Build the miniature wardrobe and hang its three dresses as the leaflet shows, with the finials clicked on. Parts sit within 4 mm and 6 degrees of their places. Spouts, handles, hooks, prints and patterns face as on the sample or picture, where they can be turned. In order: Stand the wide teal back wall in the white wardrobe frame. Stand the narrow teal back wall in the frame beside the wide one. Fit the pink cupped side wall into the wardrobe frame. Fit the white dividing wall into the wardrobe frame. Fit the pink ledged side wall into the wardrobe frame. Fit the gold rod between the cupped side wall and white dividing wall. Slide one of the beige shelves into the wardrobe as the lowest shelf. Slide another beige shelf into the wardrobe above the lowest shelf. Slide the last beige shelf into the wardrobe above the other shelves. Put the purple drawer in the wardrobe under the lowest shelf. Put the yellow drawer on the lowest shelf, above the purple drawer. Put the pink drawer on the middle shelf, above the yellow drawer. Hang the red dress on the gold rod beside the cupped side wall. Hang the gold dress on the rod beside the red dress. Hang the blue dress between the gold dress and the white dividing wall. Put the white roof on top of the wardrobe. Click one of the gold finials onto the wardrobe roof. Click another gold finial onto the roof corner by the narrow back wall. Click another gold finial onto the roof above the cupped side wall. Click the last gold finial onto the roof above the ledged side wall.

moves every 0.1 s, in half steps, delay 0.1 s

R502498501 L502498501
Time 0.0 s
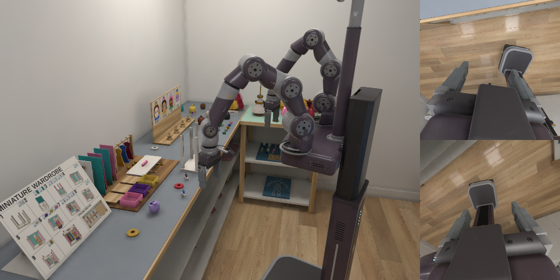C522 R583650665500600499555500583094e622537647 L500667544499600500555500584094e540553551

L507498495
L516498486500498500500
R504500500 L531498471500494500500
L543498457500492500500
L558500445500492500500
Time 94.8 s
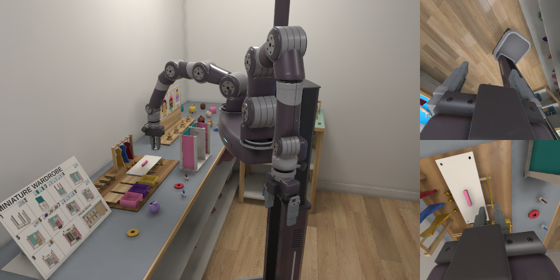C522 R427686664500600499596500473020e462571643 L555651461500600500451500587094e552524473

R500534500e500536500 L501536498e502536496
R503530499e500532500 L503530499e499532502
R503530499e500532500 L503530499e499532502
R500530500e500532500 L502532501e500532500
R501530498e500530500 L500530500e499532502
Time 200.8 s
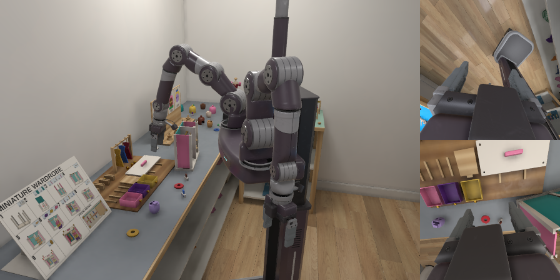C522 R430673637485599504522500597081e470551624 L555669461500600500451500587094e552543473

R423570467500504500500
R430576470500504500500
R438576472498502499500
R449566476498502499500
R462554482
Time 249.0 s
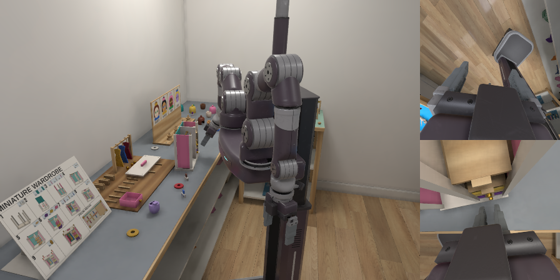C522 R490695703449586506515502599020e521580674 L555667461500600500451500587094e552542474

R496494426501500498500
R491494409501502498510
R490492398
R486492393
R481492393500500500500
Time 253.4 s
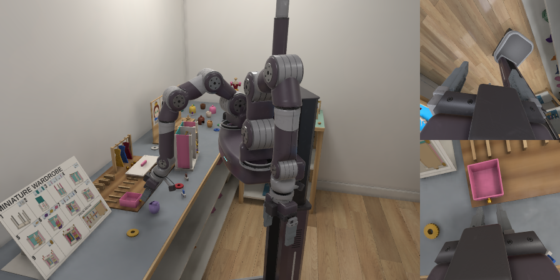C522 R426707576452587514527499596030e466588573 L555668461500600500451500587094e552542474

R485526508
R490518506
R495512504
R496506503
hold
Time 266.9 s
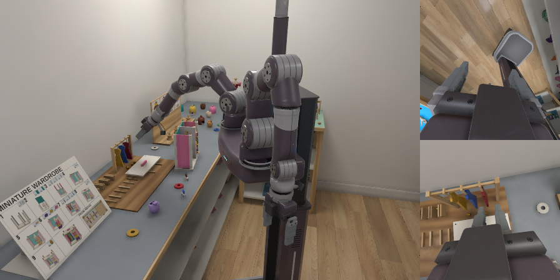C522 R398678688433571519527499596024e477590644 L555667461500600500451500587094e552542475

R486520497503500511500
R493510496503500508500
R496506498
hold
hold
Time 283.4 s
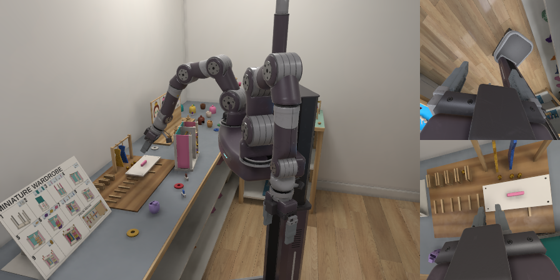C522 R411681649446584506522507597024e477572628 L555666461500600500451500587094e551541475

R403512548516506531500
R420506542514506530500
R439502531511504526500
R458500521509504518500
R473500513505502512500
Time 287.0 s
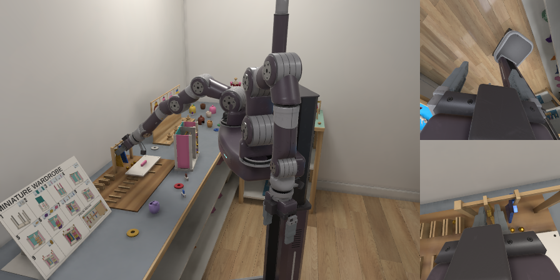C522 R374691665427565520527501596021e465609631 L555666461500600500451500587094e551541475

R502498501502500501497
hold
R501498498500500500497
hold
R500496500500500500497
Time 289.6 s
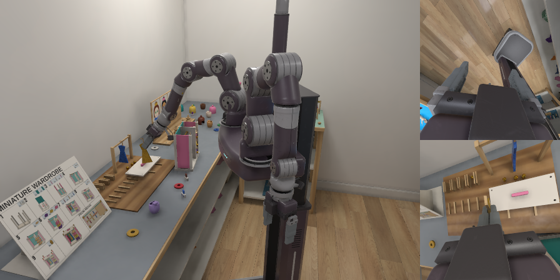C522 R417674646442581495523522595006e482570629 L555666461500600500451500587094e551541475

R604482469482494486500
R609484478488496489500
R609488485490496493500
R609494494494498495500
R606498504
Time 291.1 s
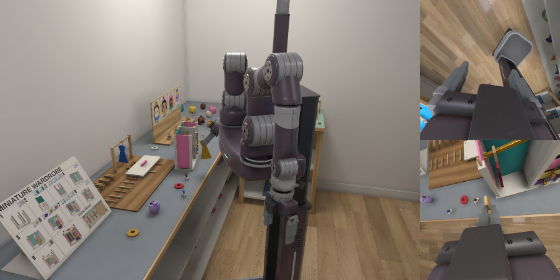C522 R494675660435576499517515597006e530563638 L555666461500600500451500587094e551541475

R487520572520498517500
R484514557518498514500
R488508541513498509500
R492506525508500506500
R494502515505500503500
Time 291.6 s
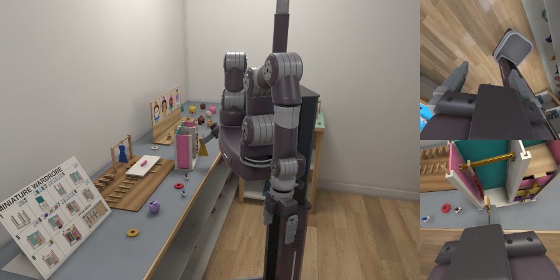C522 R490679676425566508513503599006e532576645 L555666461500600500451500587094e551541475

R495500509504500502500
R498500504
hold
hold
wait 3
R496500500
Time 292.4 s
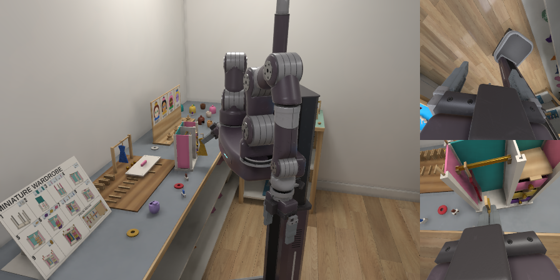C522 R490680677424565509513501599006e532578646 L555666461500600500451500587094e551541475

hold
hold
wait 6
R491498500
R479498501e489498503
R470498502e482494513 Le500500500
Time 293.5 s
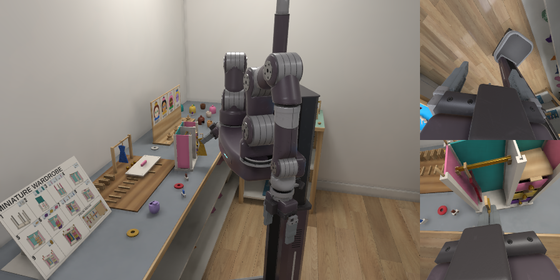C522 R489680677424565509513501599006e531578646 L555666461500600500451500587094e551541475

R462498503e478496516
R457498505e474496516 Le500500500
R455498504e473500509
R455498504e472504501
R455498504e473504500
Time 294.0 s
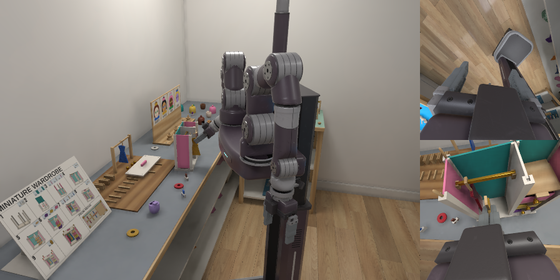C522 R479680678425565509513501599006e525577649 L555666461500600500451500587094e551541475

R456498506e473504500
R457498505e475504500
R462498503
R471500503
R484506501
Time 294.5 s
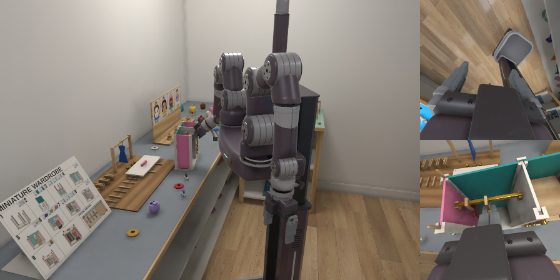C522 R467680680425565509513501599006e517578649 L555666461500600500451500587094e551541476

R496510500
R500510500
R503506499
hold
hold
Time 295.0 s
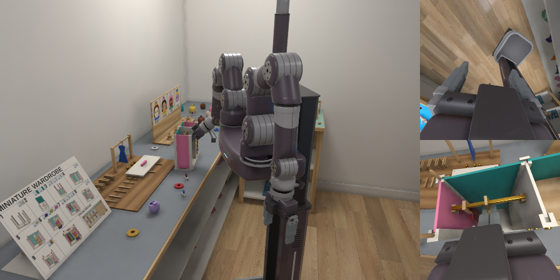C522 R466682680424565509513501599006e516580650 L555666461500600500451500587094e551541476

R498500499
hold
R500498500502500501510
R500498500502500501508
R499500497500500500500
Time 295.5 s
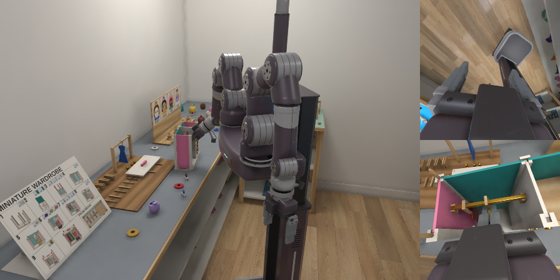C522 R466682680424565509513501599016e516580650 L555666461500600500451500587094e551541476

R499500497
hold
hold
R513496498
R528492494
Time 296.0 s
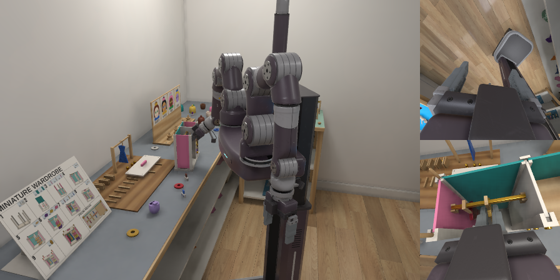C522 R466682680424565509513501599014e516580650 L555666461500600500451500587094e551541476

R542486493
R554484492
R557480491
R554474492
R551470493500500496500
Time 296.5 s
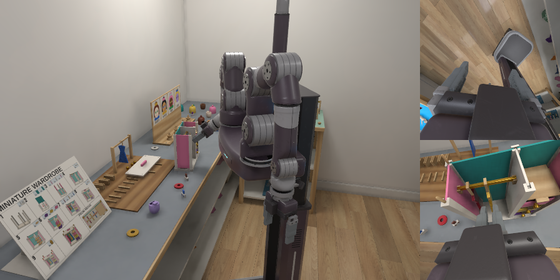C522 R479678678424564510513501599014e524576649 L555666461500600500451500587094e551541476

R544468494500500491500
R524466497501502485500
R506462501503504477500
R497458501504506471500
R496454500504506466510
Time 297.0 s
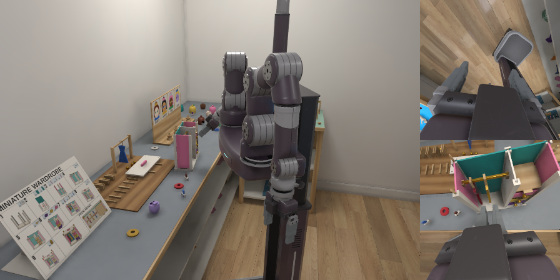C522 R487668678434574513515497599014e527564642 L555666461500600500451500587094e551541476

R495450502505506464500
R491450504503506463500
R480450503502506465500
R462454503504506471500
R436464503505506478500
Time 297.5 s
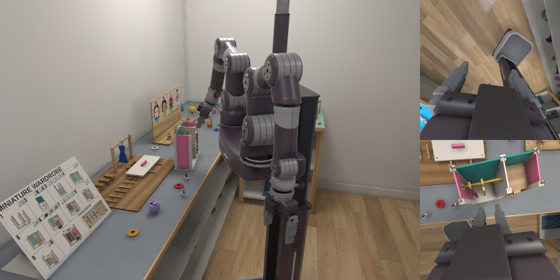C522 R484655679463591520519487597024e519545633 L555666461500600500451500587094e551541476

R411474501505506487500
R396486500505504496500
R392496500503504504500
R390504499501502512500
R388508498502500517500
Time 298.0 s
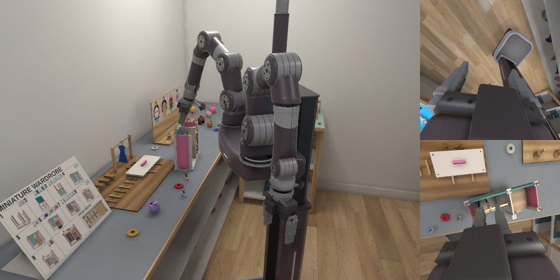C522 R459651679471592525522481596024e501537635 L555666461500600500451500587094e551541476

R388510498501500519500
R391514497501500519500
R391520497501500521500
R391524497500500522500
R393528498499500524500
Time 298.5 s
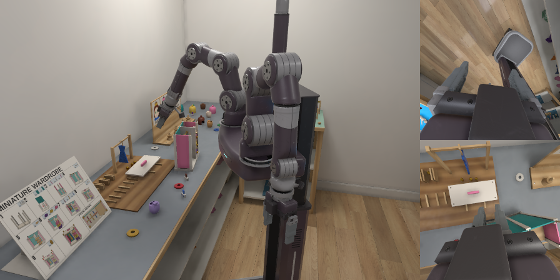C522 R429657677457586526525484595024e488550635 L555666461500600500451500587094e551541476

R396536496499500524500e471586496 Le501500498
R403546495499500524500
R411554494498498526500
R420562494497498528500
R431566494495498527500
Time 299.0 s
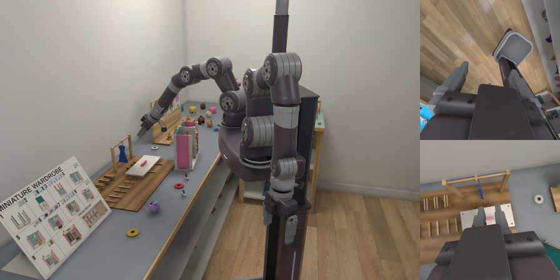C522 R402671675440576524528491596024e480575634 L555666461500600500451500587094e551541476

R447558493494498524500
R464546495497498519500
R477530497499498515500e500558500 Le501500498
R488516498499498511500
R493506501499500506500
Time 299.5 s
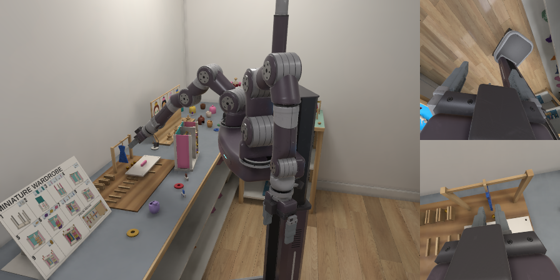C522 R390684673428567520527500596024e478601633 L555666461500600500451500587094e551541476

R496504503
hold
R500498500
hold
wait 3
R502496501
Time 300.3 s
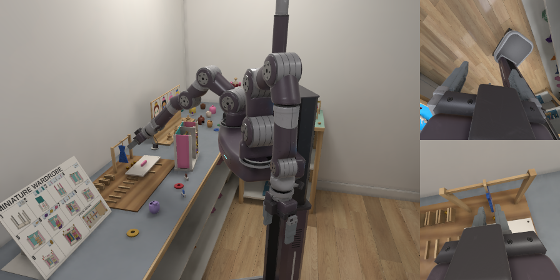C522 R389686673427566520527500596024e477604633 L555666461500600500451500587094e551541475

R504496500
hold
hold
hold
R490502502501500503500
R478508504e480510508 Le501500498
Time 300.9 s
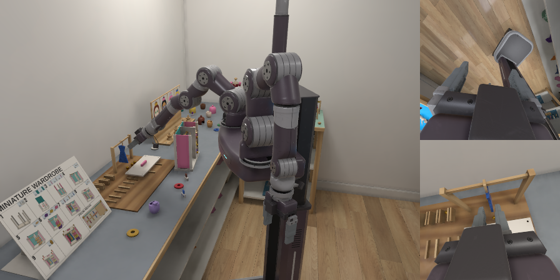C522 R390685674427566520527500596024e478604633 L555666461500600500451500587094e551541475

R469512507
R467512508
R469512507
R473512509
R478508507
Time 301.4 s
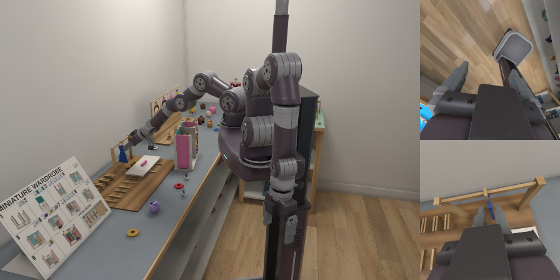C522 R382689675427565520527501596024e471608636 L555666461500600500451500587094e551541475

R485506503
R490502502
R495500502
hold
hold
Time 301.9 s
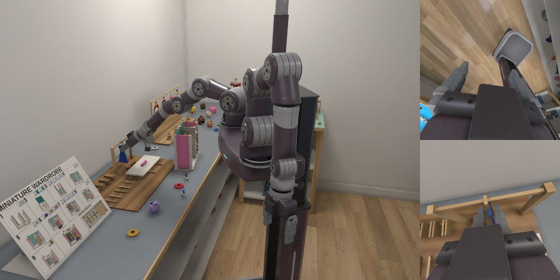C522 R377691677427565521527500596024e467611637 L555666461500600500451500587094e551541475

hold
R501498498500498500497
R501498498500498500496
hold
R502496501499500502497
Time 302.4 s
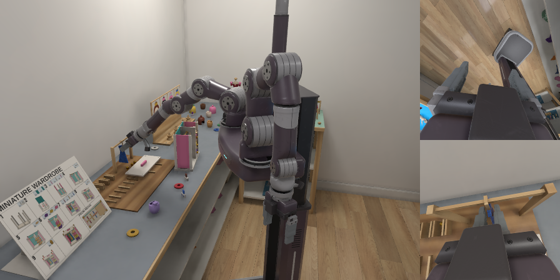C522 R377691677426565520527500596020e467611637 L555666461500600500451500587094e551541475

hold
R503498499500500500497
hold
R501498498500500500497
hold
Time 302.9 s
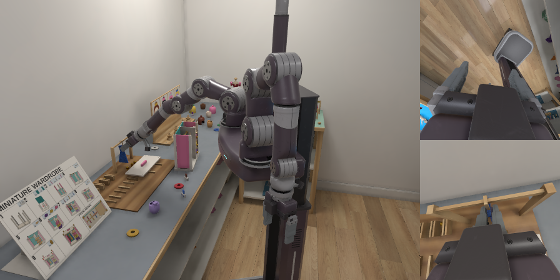C522 R377691677426565520526501596011e467611637 L555666461500600500451500587094e551541475

R502498501500500500497
hold
hold
hold
hold
R503488499
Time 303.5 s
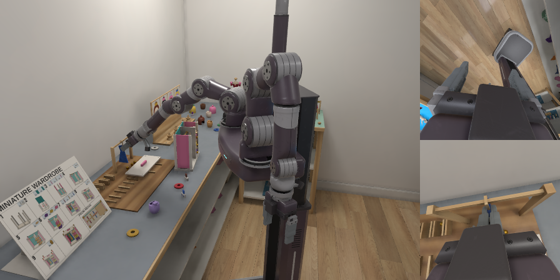C522 R377691677426565520526501596007e467611637 L555666461500600500451500587094e551541475

R506480497
R519484494
R532490490
R543486486
R549476487500502500500
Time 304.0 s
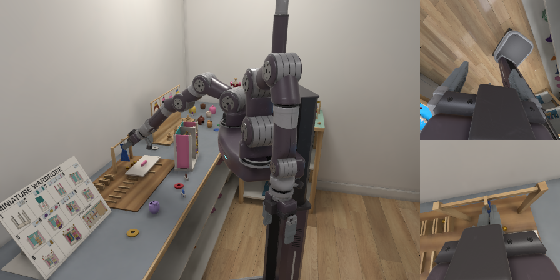C522 R381688676426565520527501596006e470607636 L555666461500600500451500587094e551541475

R545462496
R538452509500504500500
R535440527500508500500
R533428544500512500500
R537420551500514500500
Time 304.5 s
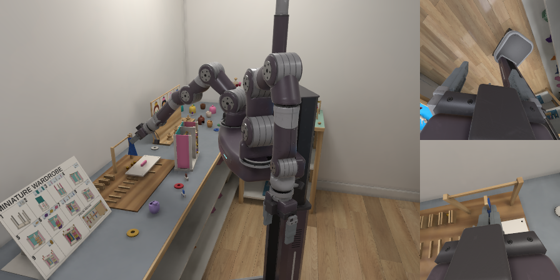C522 R392677677427564523530501595006e480596634 L555666461500600500451500587094e551541475

R542416553500514500500e519416515 Le499500502
R551416554501516498500
R558420548501516498500
R571428541500516500500
R581434535500516500500
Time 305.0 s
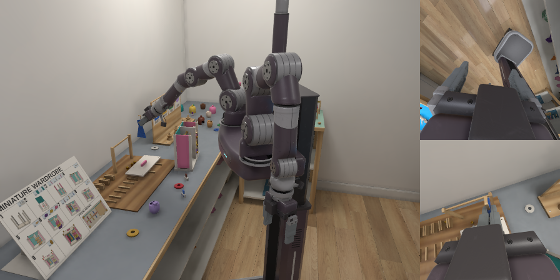C522 R405655691431564533543500590006e487576636 L555666461500600500451500587094e551541475

R586442529501518498500
R593448526501518498500
R597454521498516499500
R600458516498516499500
R602462512500516500500e551456475 Le499500502
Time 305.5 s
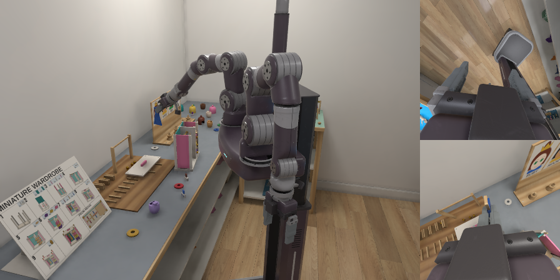C522 R429640700437564543557500582006e501561632 L555666461500600500451500587094e551541475

R603466511500514500500
R604470509501514498500
R605474507499514497500
R605476505499514497500
R604478504500514500500
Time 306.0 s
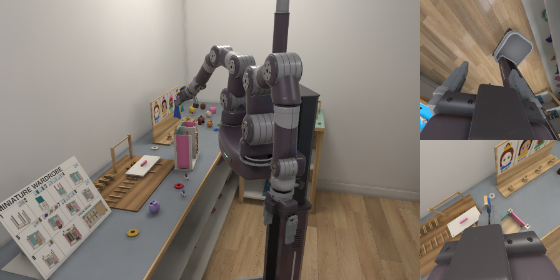C522 R457631703443564552567500574006e515551624 L555666461500600500451500587094e551541476

R605482503500512500500
R606488501499510497500
R605496498499508497500
R602508495500502500500
R591528489500494500500
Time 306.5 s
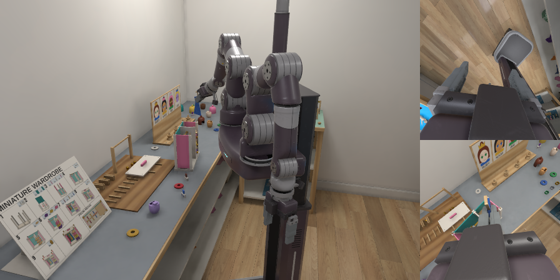C522 R486627703449564557574500567006e524539623 L555666461500600500451500587094e551541476

R574546484499486497500
R545564478499478497500
R517576475498472499500
R495584475498468499500
R483588473500466500500
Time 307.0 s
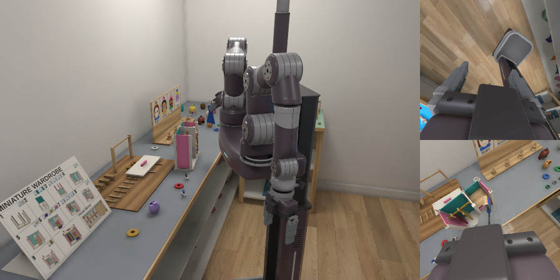C522 R502641698440564548563500578006e532546632 L555666461500600500451500587094e551541476

R475588471500466500500
R469588473500464500500
R467586472501464498500
R469582473501468498500
R476568476500474500500
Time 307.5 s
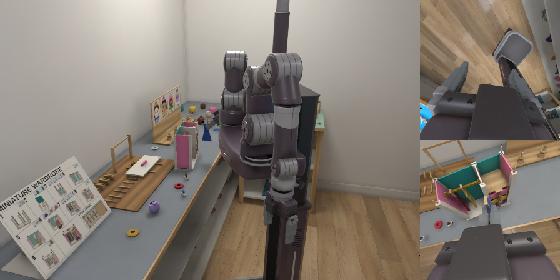C522 R495666691427564524532501595006e534565647 L555666461500600500451500587094e551541476

R481550481500480500500
R486534488499486497500
R491520491499492497500
R496510495500496500500
R497506496
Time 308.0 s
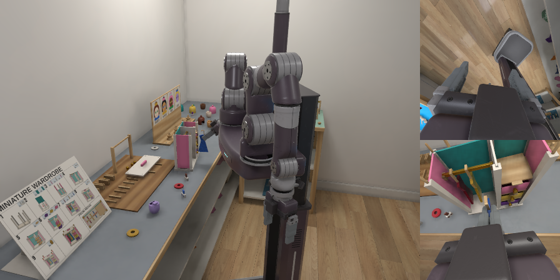C522 R491679686424565511515501599006e533577654 L555666461500600500451500587094e551541476

R498502499500498500500
R498500499
hold
hold
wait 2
R498498499
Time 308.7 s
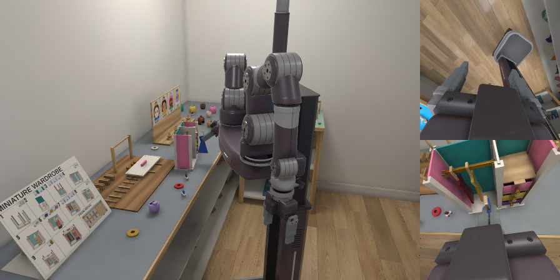C522 R491680686424564509513501599006e533578654 L555666461500600500451500587094e551541476

R496498498
hold
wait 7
R490500502 Le497504514
R480502503
R469500504
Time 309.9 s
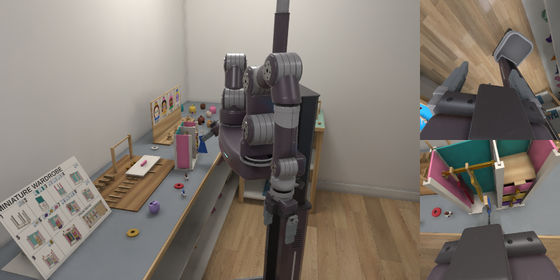C522 R490680686424564510513501599006e532578654 L555666461500600500451500587094e551541477

R461498505
R457498505
R457498505
R457498505
R455498504
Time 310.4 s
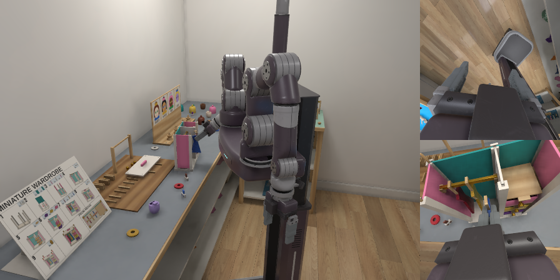C522 R479680687424565509513501599006e525579654 L555666461500600500451500587094e551542477

R455498504
R457498505
R463498506
R471500503
R484506501
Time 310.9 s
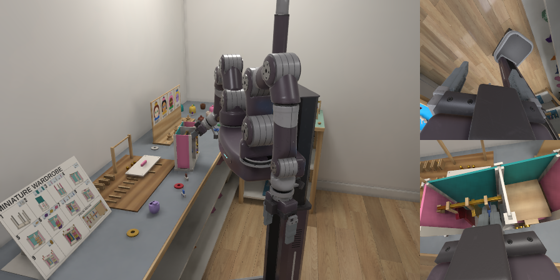C522 R468680689424565509513501599006e518580654 L555666461500600500451500587094e551542477

R496512498
R501510498
R500506500
R501502498
hold
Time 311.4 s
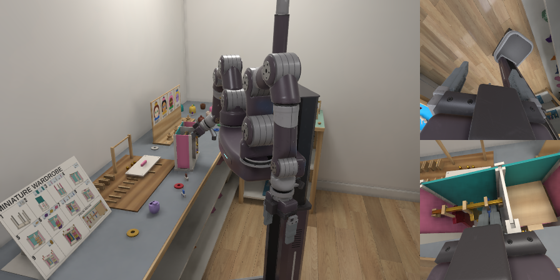C522 R466682689424564509513501599006e517582655 L555666461500600500451500587094e551542477

hold
hold
hold
hold
hold
